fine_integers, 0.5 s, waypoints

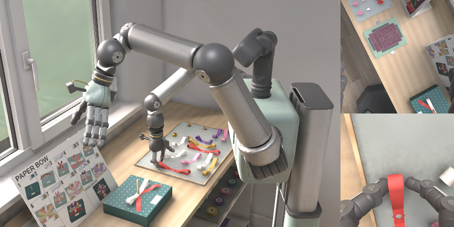R 399 -445 27, -4 -8 -100, -46 -88 9, 17, tips 0 -18 145, 23 103 129, 0 17 146, -23 99 132. L 589 196 551, 37 23 -90, 52 -85 0, 126, tips 0 76 145, 23 -74 147, 0 -74 147, -23 -74 147. Base. Camera 339 1318 1167, 0 -89 -45, -100 0 -1
39917,-44493,2699,29683,-7302,-390,1725,0,-1751,14491,2303,10287,12884,0,1744,14637,-2303,9904,13234,58888,19624,55073,-28371,-7985,-6429,12610,0,7573,14487,2303,-7403,14656,0,-7403,14656,-2303,-7403,14656,0,0,0

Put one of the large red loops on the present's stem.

39915,-44489,2710,29690,-7311,-383,145,0,-847,14492,2303,10290,12868,0,1013,14640,-2303,10214,12941,58913,19612,55048,-28375,-7984,-6420,12610,0,7573,14487,2303,-7402,14656,0,-7403,14656,-2303,-7403,14656,-5,1,-2
